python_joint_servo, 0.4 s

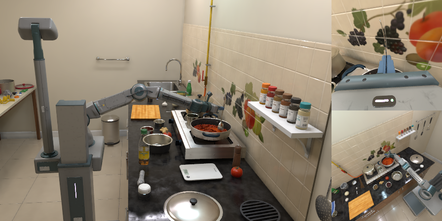R joints 80 63 -28 49 119 35 78, 139 -892 303, 40 -89 -21, -91 -41 -1, 1. Torso joints 581. Base. Camera -1566 -272 861, 94 -14 -31, -14 -99 3
arm.servo_j([1.396, 1.107, -0.496, 0.847, 2.083, 0.619, 1.361])
arm.gripper.move(0.001)
torso.move(0.581)
base.move(0.000, 0.000, 0.000)

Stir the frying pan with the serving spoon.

arm.servo_j([1.369, 0.863, -0.485, 1.354, 2.250, 0.795, 1.017])
arm.gripper.move(0.000)
